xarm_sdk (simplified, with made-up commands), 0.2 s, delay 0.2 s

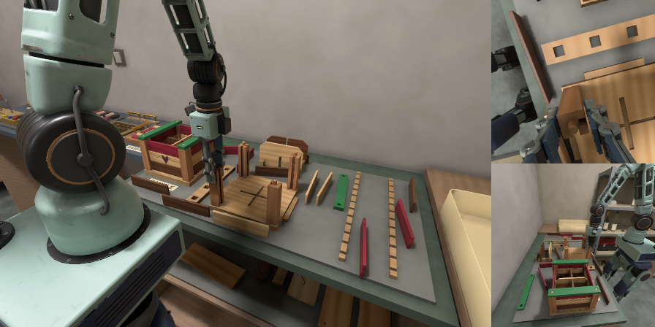R 362 2 138, 1 0 -100, 100 1 1, 32. Base. Camera -141 -348 496, 78 40 -48, 45 -90 -1
arm.set_servo_cartesian([362.2, 1.9, 137.7, 179.5, 0.0, 90.4])
arm.set_gripper_position(198)
base.move(0.0, 0.0, 0.0)

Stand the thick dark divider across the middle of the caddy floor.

arm.set_servo_cartesian([362.1, 2.0, 139.9, 179.4, -0.1, 90.4])
arm.set_gripper_position(242)
base.move(-0.2, -0.2, 0.0)
